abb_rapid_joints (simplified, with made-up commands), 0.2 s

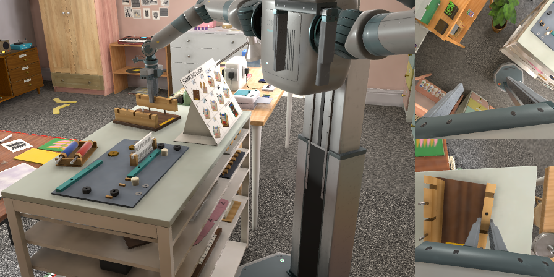R joints 68 98 -105 72 -74 57 25, 272 -845 85, 0 0 -100, -83 -55 0, 22. L joints 123 76 -85 123 -61 115 -126, 384 418 496, 0 0 -100, 0 -100 0, 128. Torso joints 856. Base. Camera 924 1087 698, -41 -83 -38, -89 45 -2
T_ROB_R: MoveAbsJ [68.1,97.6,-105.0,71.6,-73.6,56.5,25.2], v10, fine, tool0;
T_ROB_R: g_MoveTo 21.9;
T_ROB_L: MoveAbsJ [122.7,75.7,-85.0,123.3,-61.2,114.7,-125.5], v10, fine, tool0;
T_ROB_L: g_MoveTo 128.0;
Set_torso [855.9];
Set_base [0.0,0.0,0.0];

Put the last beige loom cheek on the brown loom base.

T_ROB_R: MoveAbsJ [66.6,95.8,-107.6,69.8,-70.9,53.1,23.9], v100, fine, tool0;
T_ROB_R: g_MoveTo 0.0;
T_ROB_L: MoveAbsJ [122.7,75.8,-85.0,123.3,-61.2,114.7,-125.6], v10, fine, tool0;
Set_base [0.0,0.2,0.0];
